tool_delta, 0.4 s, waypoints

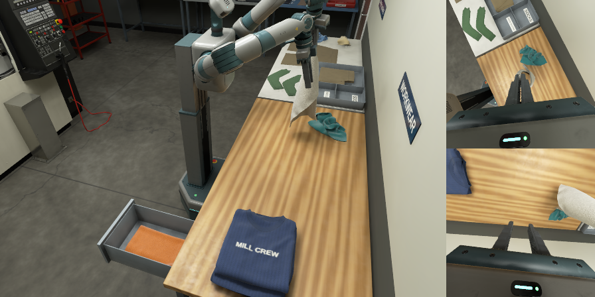R 366 606 1190, 26 96 -6, 36 -4 93, 42. L 447 550 1482, 22 94 27, 80 -1 -60, 4. Base. Camera 1941, -1 63 77, 100 2 0

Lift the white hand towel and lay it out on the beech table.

R504498510497491483500 L500516498487514522501 B500501500
